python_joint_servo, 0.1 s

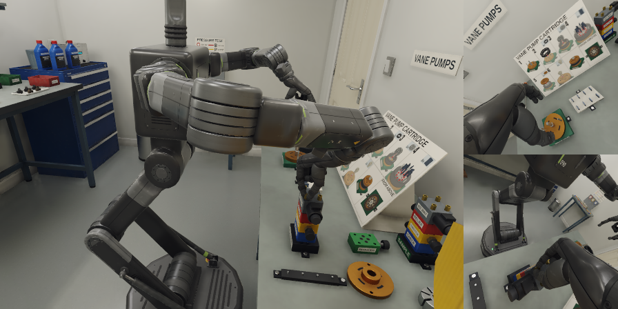R joints 101 59 -109 93 132 -83 -99, 391 -270 169, 0 0 -100, -58 81 0, 0, tips 16 37 124, 16 56 125, 7 45 63, -10 42 56, -22 42 51. L joints 94 58 -83 132 62 -85 73, 413 190 247, 0 0 -100, -100 2 0, 72, tips 15 -3 125, 23 -90 126, 6 -91 126, -10 -40 66, -22 -39 59. Torso joints 315. Base. Camera 245 -865 530, -7 91 -41, 99 9 4
right.servo_j([1.763, 1.022, -1.899, 1.626, 2.296, -1.443, -1.720])
right.gripper.move(0.000)
right.move_thumb(0.016, 0.037, 0.124)
right.move_index(0.016, 0.056, 0.125)
right.move_middle(0.007, 0.045, 0.063)
right.move_ring(-0.010, 0.042, 0.056)
right.move_little(-0.022, 0.042, 0.051)
left.servo_j([1.641, 1.013, -1.441, 2.302, 1.080, -1.484, 1.274])
left.gripper.move(0.072)
left.move_thumb(0.015, -0.003, 0.125)
left.move_index(0.023, -0.090, 0.126)
left.move_middle(0.006, -0.091, 0.126)
left.move_ring(-0.010, -0.040, 0.066)
left.move_little(-0.022, -0.039, 0.059)
torso.move(0.315)
base.move(0.000, 0.000, 0.000)

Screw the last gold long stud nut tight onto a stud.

right.servo_j([1.785, 1.052, -1.929, 1.651, 2.306, -1.377, -1.649])
right.move_thumb(0.021, 0.066, 0.111)
right.move_index(0.022, 0.027, 0.110)
right.move_middle(0.006, 0.045, 0.063)
right.move_ring(-0.011, 0.042, 0.057)
right.move_little(-0.022, 0.042, 0.050)
left.servo_j([1.639, 1.013, -1.442, 2.302, 1.077, -1.483, 1.275])
left.gripper.move(0.073)
left.move_thumb(0.015, -0.002, 0.125)
left.move_index(0.023, -0.091, 0.126)
left.move_little(-0.021, -0.039, 0.059)
torso.move(0.316)
